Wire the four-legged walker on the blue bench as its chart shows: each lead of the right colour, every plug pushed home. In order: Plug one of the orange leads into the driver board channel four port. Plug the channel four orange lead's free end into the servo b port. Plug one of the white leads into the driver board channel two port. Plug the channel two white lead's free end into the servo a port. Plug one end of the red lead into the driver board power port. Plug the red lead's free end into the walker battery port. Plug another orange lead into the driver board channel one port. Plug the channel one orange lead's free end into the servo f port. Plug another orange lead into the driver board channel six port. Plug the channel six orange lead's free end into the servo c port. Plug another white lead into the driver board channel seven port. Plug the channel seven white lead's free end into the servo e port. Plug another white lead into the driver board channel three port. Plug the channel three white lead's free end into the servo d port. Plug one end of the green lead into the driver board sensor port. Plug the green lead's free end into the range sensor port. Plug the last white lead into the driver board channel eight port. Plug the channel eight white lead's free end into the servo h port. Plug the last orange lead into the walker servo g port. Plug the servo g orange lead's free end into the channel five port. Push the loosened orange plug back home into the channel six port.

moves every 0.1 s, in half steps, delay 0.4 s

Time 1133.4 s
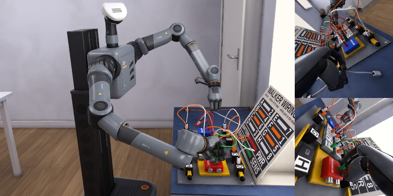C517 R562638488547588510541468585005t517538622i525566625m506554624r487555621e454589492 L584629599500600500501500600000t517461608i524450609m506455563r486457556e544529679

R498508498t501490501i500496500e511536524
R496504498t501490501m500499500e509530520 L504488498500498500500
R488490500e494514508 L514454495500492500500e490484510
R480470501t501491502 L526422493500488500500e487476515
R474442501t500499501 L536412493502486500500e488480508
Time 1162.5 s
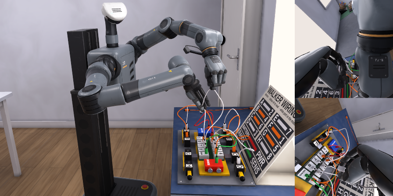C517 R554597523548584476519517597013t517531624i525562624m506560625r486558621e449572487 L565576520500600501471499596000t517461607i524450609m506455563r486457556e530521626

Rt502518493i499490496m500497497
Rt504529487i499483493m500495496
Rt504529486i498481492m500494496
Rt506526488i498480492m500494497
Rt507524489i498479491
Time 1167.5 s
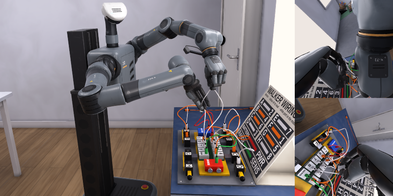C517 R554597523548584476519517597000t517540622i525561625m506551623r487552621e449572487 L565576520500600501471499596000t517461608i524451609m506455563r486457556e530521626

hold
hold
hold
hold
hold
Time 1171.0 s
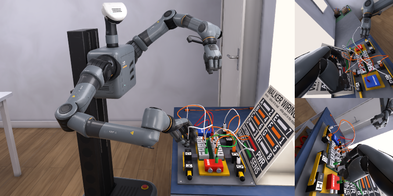C517 R535621493552585502539474588000t517540622i525560625m506552624r487552621e423591497 L573571569500600500483500599007t517470607i525437609m506456575r487460566e536511673

R500506500 L518504605502508502500
L518506605502508502500
L518510605502508502500
L518512605502510500500e470518549
L518512605502510500500e468516545
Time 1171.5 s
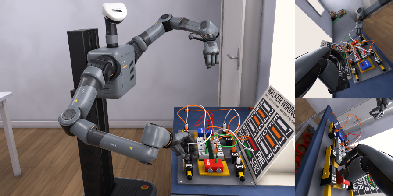C517 R535634491552585504540472587000t517540622i525560625m506552624r487552621e425597500 L578571601500600499492501600007t517470607i525437609m506456575r487459566e531517696

L516516603502508502500
L516526601502506502500
L516540595500506502500
L515554587500506502500
L513570572502506500500
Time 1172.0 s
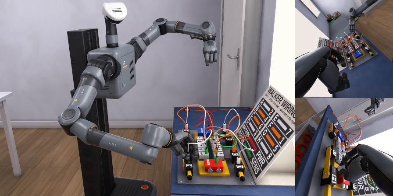C517 R535634491552585504540472587000t517540622i525560625m506552624r487552621e424597500 L582574630500600500500500600007t517470607i525437609m506456575r487460566e523523712

L508584558502504500500
L506594542500502500500
L505598530500502500500e508514500
L503602522
L503602514
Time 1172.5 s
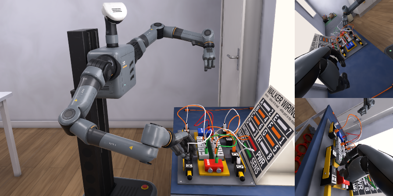C517 R535634491552585504540472587000t517540622i525560625m506552624r487552621e424597500 L586589654500600500506500600007t517470607i525437609m506456575r487460566e517530720

L501604514
L501604514
L500602512
L500598512
L500588512
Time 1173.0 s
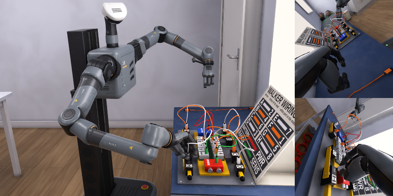C517 R535634491552585503540472587000t517540622i525560625m506552624r487552621e424597500 L587616661499600500507500600007t517470607i525437609m506456575r487460566e520536720

L500574510
Rt507522490 L500558508e516524489
L498542504e512516492
L500522502
hold
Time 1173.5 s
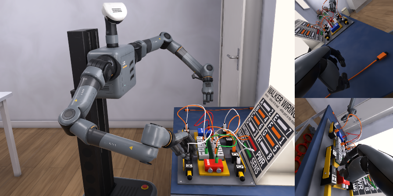C517 R535634491552585503540472587000t517540622i525560625m506552624r487552621e424597500 L587643664499600500507500600007t517470607i525437609m506456575r487459566e527546717

hold
hold
R502502502496496498500 L500502498498502500500
R504504504492492496500 L502504496
R504506502492494498500 L502504496500502500500
R502506500496496500500 L500506496500502498500
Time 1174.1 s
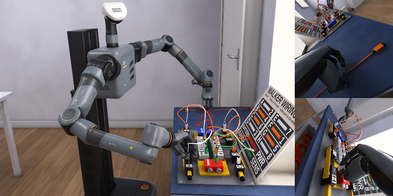C517 R535634491552585503540472587000t517540622i525560625m506552624r487552621e424597500 L587651665500600501507500600007t517470607i525437609m506456575r487460566e529550715

R500506500 L500508496
R500506500 L500508498
R500508500 L500508500
R500506500 L500510500
R498504500
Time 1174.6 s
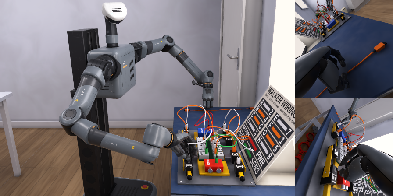C517 R536635491553585502535476590000t517540622i525560625m506552624r487552621e426597500 L587652664500600500509500600007t517470607i525437609m506456575r487460566e530551715

hold
hold
hold
R500504500
R500510500500504500500
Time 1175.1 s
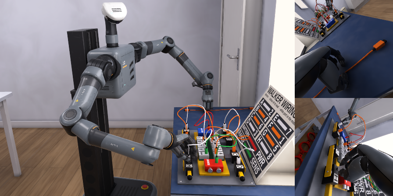C517 R536637491553585502535476590000t517540622i525560625m506552624r487552621e426598500 L587654664500600500509500600007t518470607i525437609m506456575r487460566e531553714

R500514498500508500500
R498514498
R498516498
R500518498498496502500
R500518496498492502500
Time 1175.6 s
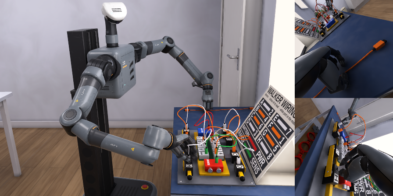C517 R536637491554584501536476590000t517540622i525560625m506552624r487552621e425598500 L587654664500600500509500600007t518470607i525437609m506456575r487460566e531553714

R500518496500490502500t508521491
R500520496500492502500
hold
R500520498500502502500
R498518498500506502500
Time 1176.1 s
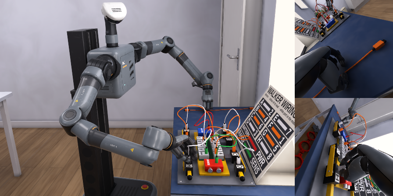C517 R536638491554584501535476590000t516540622i525560625m506552624r487552621e426598500 L587654664501600499509500600007t518470607i525437609m506456575r487460566e531553714

R498518496500506502500
R498520496
R498520496498502502500
hold
hold
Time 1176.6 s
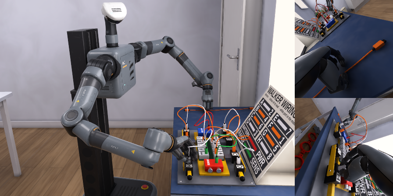C517 R536639491554584503534476591000t516540622i525560625m506552624r487552621e427599500 L587654664501600499509500600007t518470607i525437609m506456575r487460566e531553715

R498520496500500502500 Lt500497500i500503500
Lt500496500i500505500
L500502498
Lt500497500i500505500
Li500505500
L502504498t500498500i500505500
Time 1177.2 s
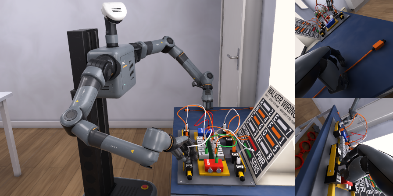C517 R536639491554584502535476590000t516540622i525561625m506552624r487552621e426599501 L587654664501600499509501600006t518470607i525438609m506456575r487460566e531553715

Lt500497500i500505500
L502502498t500497500i500505500
Lt500497501i500504500
Lt500496500i500504499
Rt509520492m500498499
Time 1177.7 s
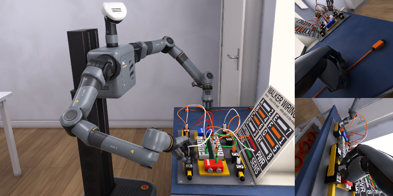C517 R536639491554584502535476590000t516541622i525561625m506552624r487552621e426599501 L587654665501600499509501600000t518465607i525446609m506456575r487460566e531553715

Lt500498500i500501499
Lt500496498i500504497m500500499r500500499
Lt501492496i500508495m500500497r500500497
L500502496t501489494i499511492
Li499511493m500500497r500500497
Lm500500497r500500497
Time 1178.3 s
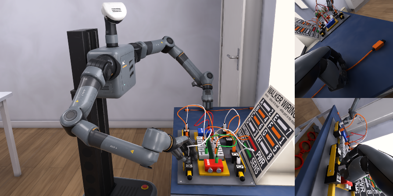C517 R536639491554584502535476590000t516541622i525561625m506552624r487552621e426599501 L587654665501600499509501600000t518462608i524449609m506456575r487460566e531553715

Lm500500497
Lm500500497r500500497
L502502498m500500497
Re507524514 Lm500500497r500499497
Re511542526 Lm500500497
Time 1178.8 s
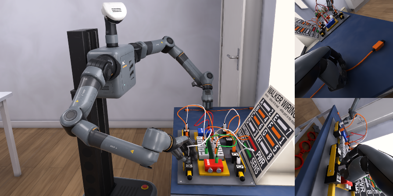C517 R536639491554584502535476590000t516541622i525561625m506552624r487552621e426599501 L587654664501600499509501600000t518462608i524450609m506456570r487459562e531553715

Re515546529 Lm500500497r500499498
Rt507515494i498480491e515540527 L502498498r500499498
R498512496t502505499i499493498m500499500 L502474498m500499498
R498504496t500499500i500501500m500501500r500501500 L504446498500498500500r500499499
Rt500498500i500501500r500502500 L508422496500494502500
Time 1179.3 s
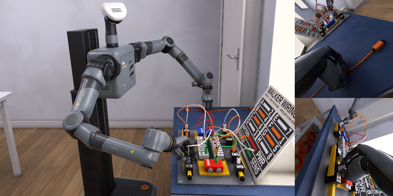C517 R536639491554584502535476590000t516541622i525561625m506552624r487552621e427603503 L587654664501600499509501600000t518462608i524450609m506456566r487459558e530553715

R498504496t500498500i500501500m500502500r500503500 L512410498500492502500
Rt501497500i500500499m500502499r500503500 L516406499500490500500
R498500498t501492501i500503500m500507500r499507500 L518406499500488500500
R494490500t501483501i501510499m500512499r499510499 L522406499502488502500
R488476500t502480502i501511499m500515499r499514500 L526408499502488502500
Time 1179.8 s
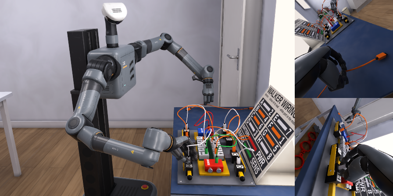C517 R536639491553584501535476590003t515540622i525564625m506554625r487553621e429607506 L589641664500600499506501600000t518462608i524450609m506455563r486457556e528547717

R482464503t501487501i501506500m500515499e484494501 L536412499500486502500e498472492
R478456503t500497501i500499500m500509500 L546416500500486500500
R480446503i500495500m500500501 L556424498500486500500
R484438501m500496501 L566432496500486500500
R488432500t500502500 L576444495500486500500
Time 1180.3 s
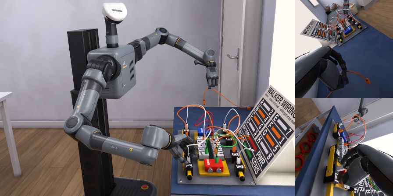C517 R534635491553585501536476590032t517523623i526575624m506569624r486567621e427606506 L595615664500600500494500600000t518462608i524450609m506455563r486457556e522538719

R490428502t500501500m500498500 L582452497500486500500
R490426502 L582458497500486500500
R492424502e501480486 L576462497500486500500
R492424504 L562470498502490498500
R492426510 L546476498502492498500
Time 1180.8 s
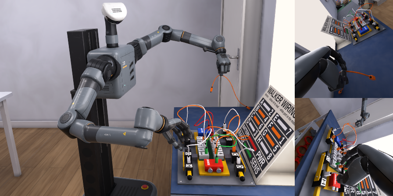C517 R529621491553585501536476590031t517523624i526571624m506571624r485570621e423602504 L610597663500600500482500598000t518462608i524450609m506455563r486457556e528534712

R497432526496498500500 L526468499
R502440542494498498500 L506456500
R508456558492498498500 L496436494
R513474570490498498500 L490418488
R515488573490498498500 L483410479e490456490
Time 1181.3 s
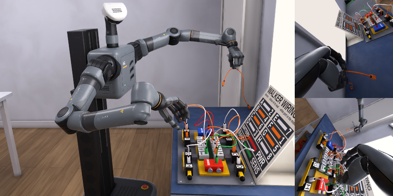C517 R527598493553585501536477590031t517523624i526570624m506571624r485570621e422595499 L630586663499600500471500596000t518462608i524450609m506455563r486457556e540538698

R517496573490498498500e508496496 L479410471
R517500575490496498500e514496493 L473410463
R517498575490496498500e516490491 L468412457
R517498575490498498500 L462414451
R517498575488498498500 L456418444
